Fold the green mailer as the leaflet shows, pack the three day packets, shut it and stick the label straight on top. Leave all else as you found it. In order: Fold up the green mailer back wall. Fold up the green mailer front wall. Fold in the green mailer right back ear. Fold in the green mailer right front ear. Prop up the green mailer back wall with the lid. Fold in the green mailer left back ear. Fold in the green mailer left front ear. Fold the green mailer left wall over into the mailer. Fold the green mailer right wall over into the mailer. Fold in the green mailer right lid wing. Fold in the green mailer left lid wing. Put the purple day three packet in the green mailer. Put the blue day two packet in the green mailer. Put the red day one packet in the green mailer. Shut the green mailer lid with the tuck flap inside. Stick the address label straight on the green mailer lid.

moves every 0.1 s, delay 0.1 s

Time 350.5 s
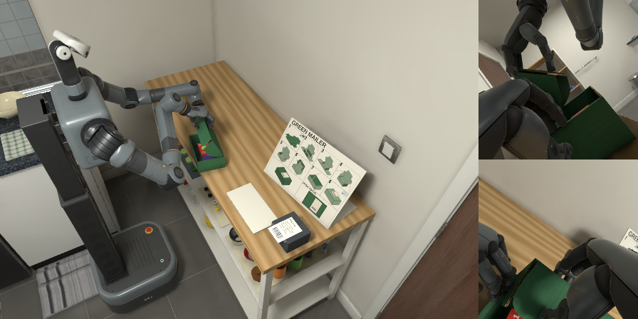C545 R451768580514599504595486529041t517518624i526575624m506575625r485575621e425760487 L447795600522574437477567570024t516473623i525434625m506432625r487459567e356756616

R490514493503500490500 L499512502491499498500i500500499
R491513493502500492500i500499500e499503485 L499511501492499499500m500509498
Rm500499499 L500509500497500501500
Rt499501499i500498499m500498499 Lm500511497
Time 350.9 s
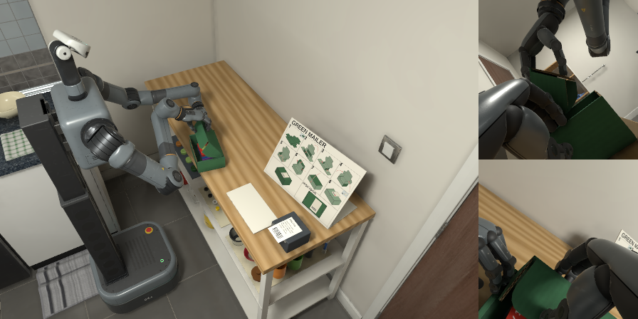C545 R447772578524597507593475529043t517517624i526577625m506577625r485575621e425762482 L446795601525566429479575563025t516473623i525433624m506430626r487459567e359755615

R502502500500500500500
Rt499502499i500497499 Lm500512496
R501502500t500502500i500498500m500499500r500499500 Li500500501
R495509496502500494500t501505500i500497500r500495500 Lm500513496
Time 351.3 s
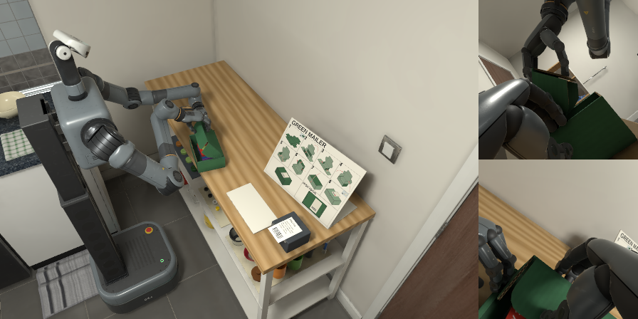C545 R447772578524597507592475529043t516517623i526576625m506576624r485575621e425762482 L446796601525566429480575562025t516473623i525433624m506431626r487459567e359755615

R488518490504500487500t501507500i500496500m500498500 L500507501m500513496
R486523487505500483500r500499500 Lm500513495
R488525488506500482500t500506499i500496499m500497499r500499500 Lm500514495
R490524491506500483500t499503500i500497500m500499500r500499500
